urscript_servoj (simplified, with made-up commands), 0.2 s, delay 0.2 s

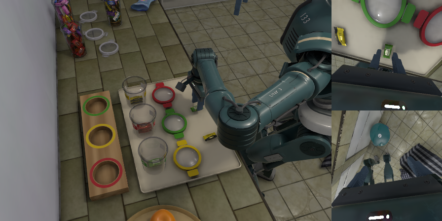R joints 109 52 -90 119 -72 97 -111, 371 -190 194, 0 0 -100, 0 -100 0, 110. L joints 95 70 -104 127 -94 82 -73, 351 278 41, -1 1 -100, 76 -64 -1, 31. Torso joints 372. Base. Camera 146 897 772, 31 -56 -77, -88 -48 0
right: servoj([1.9058, 0.9020, -1.5696, 2.0849, -1.2582, 1.6964, -1.9382])
right: rq_move(0)
left: servoj([1.6573, 1.2252, -1.8174, 2.2159, -1.6463, 1.4308, -1.2783])
left: rq_move(183)
set_torso([0.372])
set_base([0.000, 0.000, 0.0000])

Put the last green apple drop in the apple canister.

left: servoj([1.6505, 1.2213, -1.8192, 2.2188, -1.6517, 1.4227, -1.2723])
set_base([0.000, 0.000, -0.0002])
